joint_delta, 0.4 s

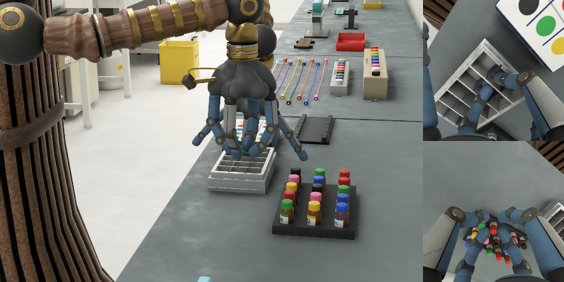R joints 84 40 -99 109 41 -99 -49, 538 -372 179, -1 0 -100, 28 96 0, 29, tips 0 -24 179, 24 0 179, 0 24 178, -24 0 178. L joints 19 62 -121 86 67 -60 -15, 516 -22 47, -10 -3 -99, 8 100 -4, 11, tips 0 16 179, 135 0 166, 0 -15 178, -139 0 164. Torso joints 666. Camera 676 -1697 625, -14 94 -31, 99 14 -2

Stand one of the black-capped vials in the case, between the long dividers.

R422462540474465486601499i500500500m500500500r500500500 L548547504604501459565502t500500500i511500491m500499501r493500494 T499
